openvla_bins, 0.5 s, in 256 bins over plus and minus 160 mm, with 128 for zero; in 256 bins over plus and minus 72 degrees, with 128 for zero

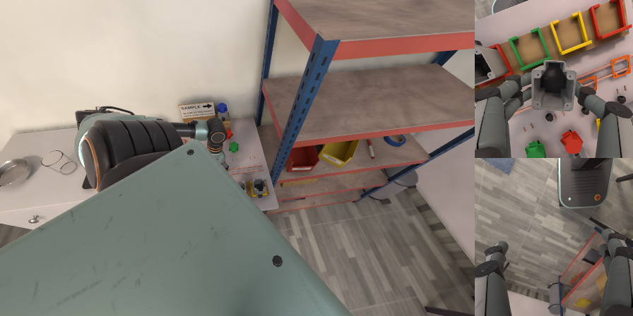R 262 533 485, 1 54 84, -63 -65 42, 126, tips 0 -75 146, 12 74 147, -12 74 147. L -107 64 773, -14 67 73, -96 -27 7, 49, tips 0 32 145, 12 -33 146, -12 -33 147. Base. Head 51 57. Camera 795, 0 -54 -84

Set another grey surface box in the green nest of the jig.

128 129 128 128 128 128 255 128 128 128 128 128 128 128 128 128 149 171 108 128 106 98 69 128 128 128 128 128 128 128 128 128 128 128 128 128 128
